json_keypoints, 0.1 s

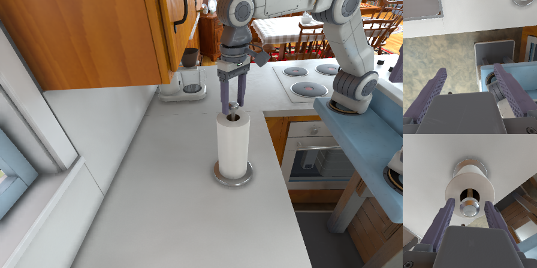R 724 20 277, 1 0 -100, -74 -67 -1, 50. L 521 317 467, 0 0 -100, 0 -100 0, 80. Camera 759 557 599, 10 -78 -61, -99 -5 -8
{"right": {"points": [723.2, 19.9, 397.0, 750.3, 43.5, 277.2, 697.9, -3.5, 276.8]}, "left": {"points": [520.8, 316.6, 587.1, 520.7, 266.6, 467.1, 520.7, 366.6, 467.1]}}

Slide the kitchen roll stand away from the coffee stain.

{"right": {"points": [705.8, 26.9, 394.0, 744.0, 48.8, 276.9, 704.6, -9.4, 274.4]}, "left": {"points": [520.5, 316.6, 587.3, 520.5, 266.6, 467.3, 520.5, 366.6, 467.3]}}
